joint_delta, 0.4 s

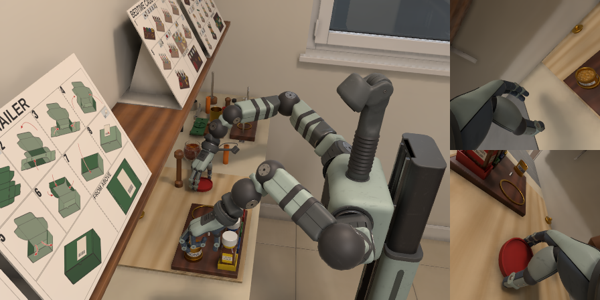R joints 118 50 63 93 45 -26 -96, 536 -204 26, -1 0 -100, 49 87 0, 74, tips 12 -2 105, 20 84 105, 5 84 105, -8 34 48. L joints 161 54 52 116 78 -10 -26, 452 299 181, 0 1 -100, -99 -16 0, 54, tips 13 -6 104, 20 -73 105, 5 -72 106, -8 -34 55. Torso joints 533. Base. Camera 321 1165 977, 9 -86 -51, -99 -14 6

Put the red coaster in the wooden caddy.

R501450548532515504541485t500519500i499489502m500491501r500501499 L500500500500500500500501t500500500i500500500m500501500r500500499 B500500500
